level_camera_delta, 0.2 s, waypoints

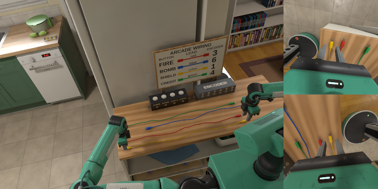R 469 1077 787, -1 100 0, 18 0 -98, 32. L -238 1077 656, -1 100 0, -17 0 98, 32. Base. Camera 1130, -9 72 69, 99 13 0

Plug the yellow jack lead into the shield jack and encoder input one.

R496520499500499500500 L503521501501500499500 B500499500
